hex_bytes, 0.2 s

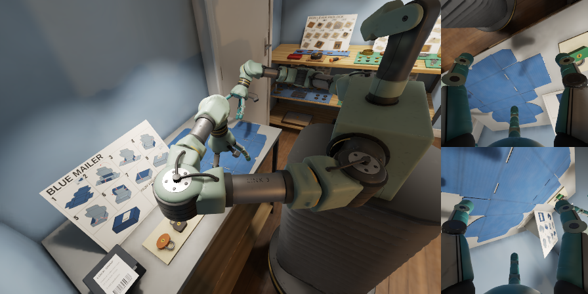R -14 544 890, -47 71 -52, -34 -69 -64, 142, tips 0 -82 147, 71 41 147, -71 41 147. L -49 528 532, 4 100 8, -47 9 -88, 142, tips 0 82 147, 71 -41 147, -71 -41 147. Base. Camera 677, -9 65 76, 99 13 0

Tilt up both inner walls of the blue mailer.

82170E7C098F8867BE000800800800800800800800800800800800800800800800000800800800800800800800800800800800800
